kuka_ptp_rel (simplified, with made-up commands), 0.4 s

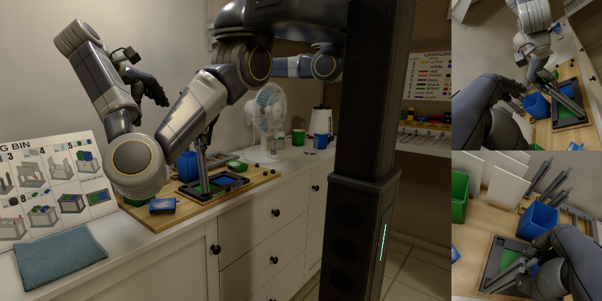R joints -3 89 -97 99 62 -92 122, 382 86 206, -14 14 -98, 95 -27 -17, 20, tips 14 35 124, 22 65 127, 4 75 125, -12 76 122, -27 78 109. L joints 85 60 -48 106 117 -103 -46, 340 286 354, 10 -30 -95, -29 90 -31, 96, tips 15 12 123, 21 -106 124, 4 -106 125, -13 -107 122, -28 -104 102. Torso joints 666. Base. Camera -318 658 449, 69 -67 -27, -70 -71 -2

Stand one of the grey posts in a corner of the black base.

R: PTP_REL {A1 -0.29, A2 -0.83, A3 -2.28, A4 3.37, A5 -4.80, A6 -0.42, A7 5.60}
R: GRIP(5.3)
L: PTP_REL {A1 0.04, A2 -0.04, A3 -0.01, A4 0.06, A5 -0.01, A6 0.00, A7 0.00}
